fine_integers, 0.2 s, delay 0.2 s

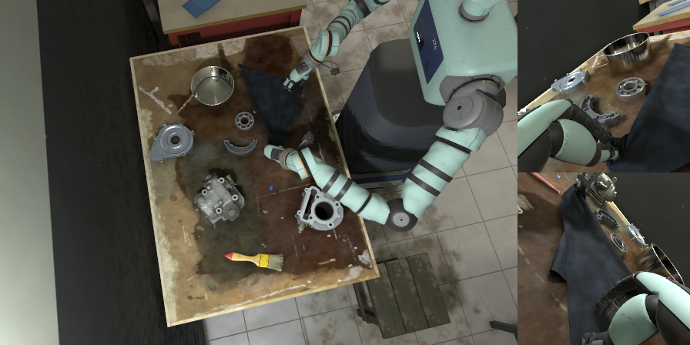R 432 -71 17, 2 1 -100, 94 35 2, 32, tips 13 17 104, 18 61 105, 3 61 105. L 540 177 52, -11 -33 -94, -95 31 0, 0, tips 12 -34 105, 18 -43 106, 4 -39 106. Base. Camera 633 538 1145, -3 -26 -97, -100 10 1
43166,-7057,1656,17823,25733,218,3174,1253,1694,10426,1757,6146,10527,306,6111,10535,54024,17690,5231,16674,-22993,2976,0,1245,-3440,10510,1827,-4326,10587,353,-3937,10552,0,0,0

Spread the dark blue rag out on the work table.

43106,-7044,962,17815,25740,245,3177,1261,1674,10427,1755,6151,10524,307,6115,10531,54057,17707,5206,16678,-22989,2963,0,1653,-6390,9034,1529,-2333,9620,453,-2945,9990,-1,-12,0
